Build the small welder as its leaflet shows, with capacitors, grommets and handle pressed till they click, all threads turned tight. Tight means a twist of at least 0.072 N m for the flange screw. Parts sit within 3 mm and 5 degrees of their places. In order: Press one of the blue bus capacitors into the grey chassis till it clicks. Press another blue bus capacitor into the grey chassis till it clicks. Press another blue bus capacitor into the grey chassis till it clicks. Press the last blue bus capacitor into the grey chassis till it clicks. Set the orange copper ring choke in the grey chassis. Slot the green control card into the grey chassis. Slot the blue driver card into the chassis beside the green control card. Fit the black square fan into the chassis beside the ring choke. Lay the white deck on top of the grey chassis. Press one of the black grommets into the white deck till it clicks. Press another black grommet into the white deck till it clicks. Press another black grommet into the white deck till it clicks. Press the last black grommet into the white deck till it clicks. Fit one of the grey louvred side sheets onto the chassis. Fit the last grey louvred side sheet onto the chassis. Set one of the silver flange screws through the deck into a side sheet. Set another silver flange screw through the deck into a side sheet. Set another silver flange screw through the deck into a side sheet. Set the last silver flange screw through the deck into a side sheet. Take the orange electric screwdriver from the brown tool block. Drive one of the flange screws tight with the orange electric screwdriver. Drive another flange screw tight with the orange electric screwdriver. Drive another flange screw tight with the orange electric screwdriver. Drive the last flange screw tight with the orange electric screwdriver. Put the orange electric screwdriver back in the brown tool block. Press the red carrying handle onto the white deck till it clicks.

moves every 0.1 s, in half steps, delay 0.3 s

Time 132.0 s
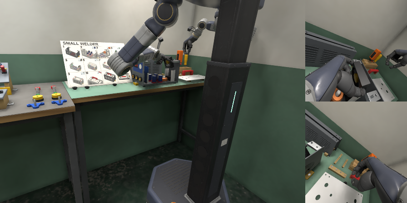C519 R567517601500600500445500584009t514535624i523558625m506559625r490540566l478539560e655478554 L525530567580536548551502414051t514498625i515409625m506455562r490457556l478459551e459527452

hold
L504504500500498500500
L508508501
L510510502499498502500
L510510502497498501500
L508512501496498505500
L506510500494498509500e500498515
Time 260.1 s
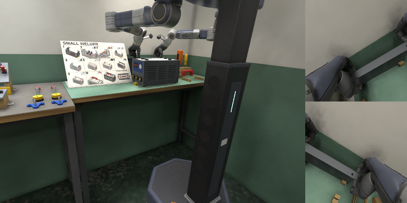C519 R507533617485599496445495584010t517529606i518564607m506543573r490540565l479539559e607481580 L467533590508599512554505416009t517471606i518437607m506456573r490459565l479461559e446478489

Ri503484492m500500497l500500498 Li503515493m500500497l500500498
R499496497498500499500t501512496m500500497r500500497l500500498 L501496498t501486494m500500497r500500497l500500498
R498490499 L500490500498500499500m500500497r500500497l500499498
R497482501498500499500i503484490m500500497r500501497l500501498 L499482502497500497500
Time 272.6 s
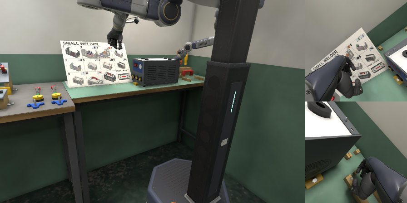C519 R540558603500600500415500553009t517530607i518564608m506543575r490540566l479539559e635486569 L439514519501600502555501417016t517475606i517431607m507457574r490459565l479461560e441462418

L503510499
hold
hold
hold
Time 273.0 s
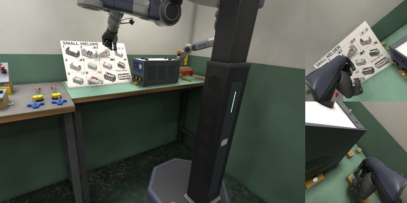C519 R540560603500600500415500553009t517530606i518564608m506543575r490540566l479539559e635487569 L436517517500600500555500417016t517475606i517431607m507457574r490459566l479461560e442464415

hold
R501500498
hold
L501496498
R502504501 L493482495
R502510501 L481474488500502500500
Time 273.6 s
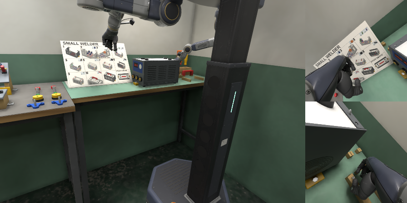C519 R540560603500600500415500553009t517530606i518564608m506543575r490540566l479539559e635487569 L436517517500600500555500417016t517475606i517431607m507457574r490459566l479461560e442464415

R502512501 L457482474500504500500e514494475
R501510498 L433494462500504500500
R501508498 L422498458500506500500
R501506498t500505500i500495500 L420498457500506500500
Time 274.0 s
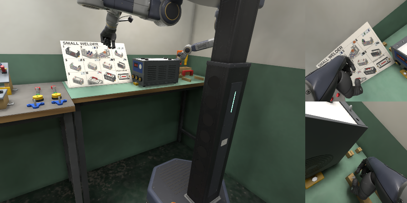C519 R540562604500600500415500553009t517530606i518564608m506543575r490540566l479539559e635488569 L431513514500600500554500416016t517475606i517431607m507457574r490459566l479461560e444463412

L423500456502506501500e512518481
Ri501495500 L426502458500506500500
Ri501494500 L439506465499506502500
Ri501495500 L454512475
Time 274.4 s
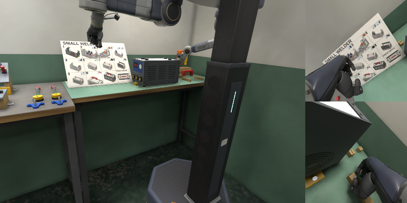C519 R540563604500600500415500553004t517533606i518561608m506543575r490540566l479539559e634489569 L413513505500600501550500414016t517475606i517431607m507457574r490459566l479461560e447468406

Rt500501500i500494500 L477514487
Rt500502500i500494499 L495514496
Rt500499500i500498499 L503508499500500500500
Rt501501499i501498498m500500499r500500499
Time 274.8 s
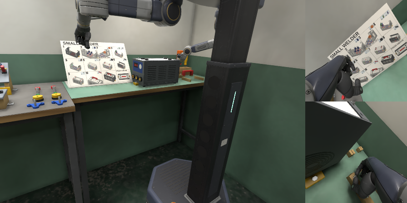C519 R540563604500600500415500553000t517535606i519555608m506543575r490540566l479539559e634489569 L403516499500600500548500412016t517475606i517431607m507457574r490459566l479461560e448472406

Rt501503497i501497497m500500497r500500497l500500498
hold
R501500498t500505498i500496499m500500497r500500497l501500497
Rm500500497r500500497
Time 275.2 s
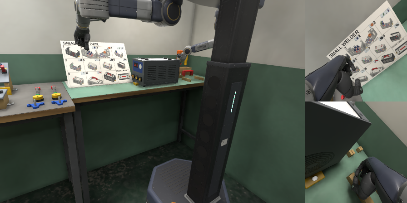C519 R540563604500600500415500553000t518535606i519554608m506543573r490540565l479539559e634489569 L403517499500600500548500412016t517475606i517431607m507457574r490459566l479461560e448473406

R501494498m500500497r500500497l501501497
R503490499m500500497r500500497
R502488501
R503488499m500500497r500501498l500501498
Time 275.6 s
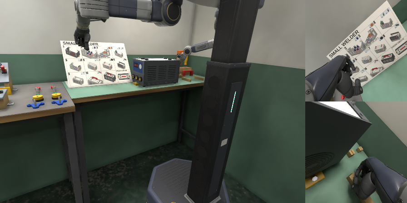C519 R540563604500600500415500553000t517535606i519554608m507543570r490540562l479539556e634489569 L403517499500600500548500412016t517475606i517431607m507457574r490459566l479461560e448473406

R501484498
R501476498e500482504
R503452499t501504498m500501498r499501498l500501499e504466506
R503426499e507456505
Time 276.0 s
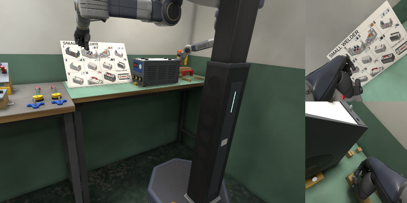C519 R540560604500600500415500553000t517535606i519554609m507544566r490541559l479540553e635487569 L403517499500600500548500412016t517475606i517431607m507457574r490459566l479461560e448473406

R501408498e507450503
R497400497e505442504
R486402488500502500500e494442509
R469412475500504500500e482450512
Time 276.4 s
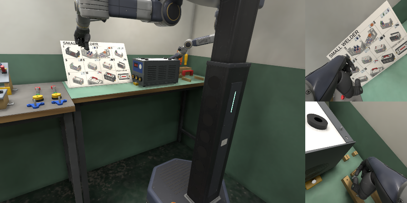C519 R540546604500600500415500553000t517535607i519554609m507544564r490542558l479541552e637478570 L403517500500600500548500412016t517475606i517431607m507457574r490459566l479461560e448472406

R449432460500508500500e459460522
R433454447500510500500e443468529
R422474441500510500500e426480533
R421486438500512500500e412486532
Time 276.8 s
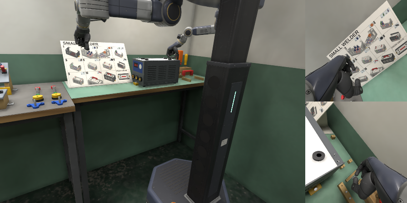C519 R531525597500600500418500557000t517535607i519554609m507545564r490542558l479541552e633467573 L403517499500600500548500412016t517475606i517431607m507457574r490459566l479461560e448472406

R419490438500512500500e403488528
R421490438500512500500e397490521
R421490438499512502500e393492513
R422490436499512502500e390496506
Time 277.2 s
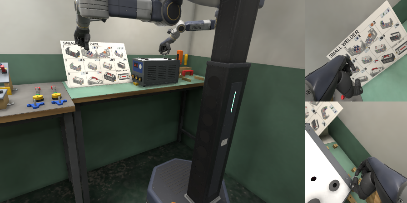C519 R515523585500600500422500563000t517535607i519554609m507545564r490542558l479541552e614463579 L403517500500600500548500412016t517475606i517431607m507457574r490459566l479461560e448473406

R421490438500510500500e391494497
R421492438500510500500e389496488
R422492436500512500500e390498480
R422490436501512503500e390498469
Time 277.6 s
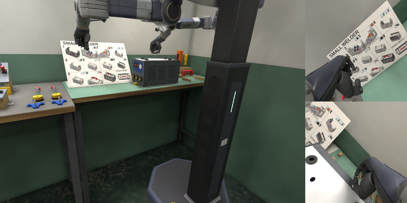C519 R494520570500600500429500570000t517535607i519553609m507545564r490542558l479541552e590461581 L403517499500600500548500412016t517475606i517431607m507457574r490459566l479461560e448473406

R421490438501512503500e398502464
R426490442500510500500e405504458
R440496450500508500500e420504457
R457504463502506501500e441504464
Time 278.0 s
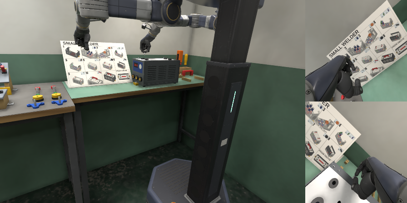C519 R476518556500600500435500576000t517535607i519553609m507545564r490542558l479541552e566461574 L403517499500600500548500412016t517475606i517431607m507457574r490459566l479461560e448473406

R478508480
R496508494
R504508501499500502500
R504504501
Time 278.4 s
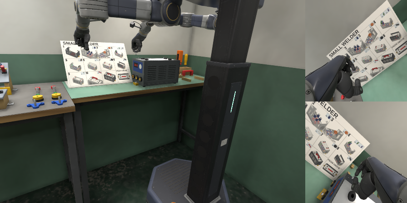C519 R468520549500600501438500579000t517535607i519553609m507545564r490542558l479541552e554461567 L403517499500600500548500412016t517475606i517431607m507457574r490459566l479461560e448473406

hold
hold
hold
hold
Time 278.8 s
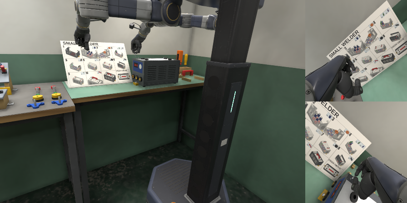C519 R468521550500600500438499579000t517535607i519553609m507545564r490542558l479541552e554462567 L403517500500600500548500412016t517475606i517431607m507457574r490459566l479461560e448473406

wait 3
R504498500
L504496500
hold
R504500501
hold
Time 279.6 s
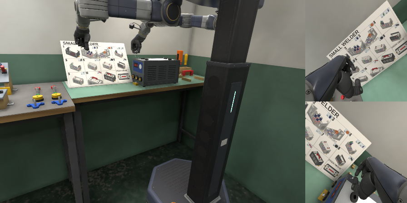C519 R468521550500600500438499579000t517535607i519553609m507545564r490542558l479541552e554462567 L403517499500600500548500412016t517475606i517431607m507457574r490459566l479461560e448473406

hold
R503500499
R503504499
R502506501
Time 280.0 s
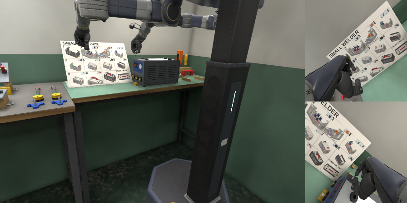C519 R468521550499600500438499579000t517535607i519553609m507545564r490542558l479541552e554462568 L403517499500600500548500412016t517475606i517431607m507457574r490459566l479461560e448473406

R502510501
R504510500
R504508500
R503504499
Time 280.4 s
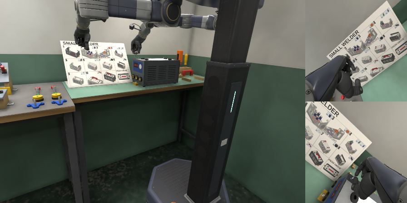C519 R468523550500600500438500579000t517535607i519553609m507545564r490542558l479541552e554463568 L403517499500600500548500412016t517475606i517431607m507457574r490459566l479461560e448473406

R503504499
hold
hold
R504500500
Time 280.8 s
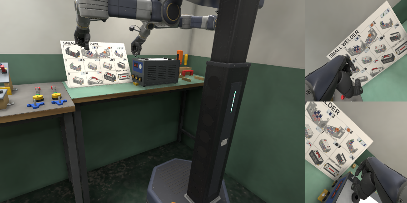C519 R468524550499600500438500579000t517535607i519553609m507545564r490542558l479541552e554464568 L403517499500600500548500412016t517475606i517431607m507457574r490459566l479461560e448473406

R504502500
hold
hold
hold
R503500499
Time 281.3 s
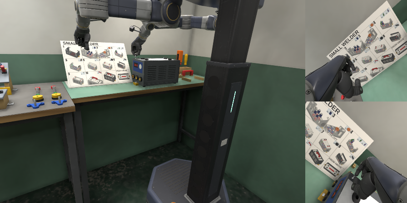C519 R468525550499600500438499579000t517535607i519553609m507545564r490542558l479541552e554464568 L403517499500600500548500412016t517475606i517431607m507457574r490459566l479461560e448473406

hold
R503500499
hold
hold
R502500501
R502502501
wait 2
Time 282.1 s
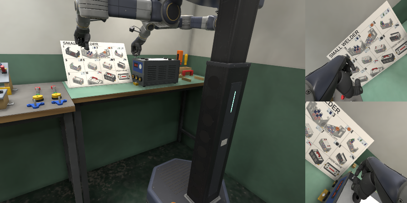C519 R468525550499600500438499579000t517535606i519553609m507545564r490542558l479541552e554465568 L403517499500600500548500412016t517475606i517431607m507457574r490459566l479461560e448473406

hold
R504500500
hold
R503500499
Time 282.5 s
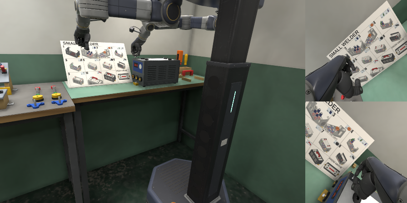C519 R468526550499600500438499579000t517535606i519554609m507545564r490542558l479541552e554465568 L403517499500600500548500412016t517475606i517431607m507457574r490459566l479461560e448473406

hold
hold
Rt500504498i501496497r500501500
hold
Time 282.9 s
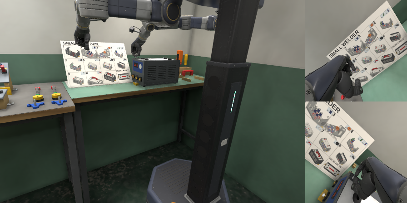C519 R468526550499600500438499579000t517535606i519554609m507545564r490542558l479541552e554465568 L403517499500600500548500412016t517475606i517431607m507457574r490459566l479461560e448473406

R504500500
R504502500
Rt500503499
Rt500502499i501497498m500500501r500500501l500499501
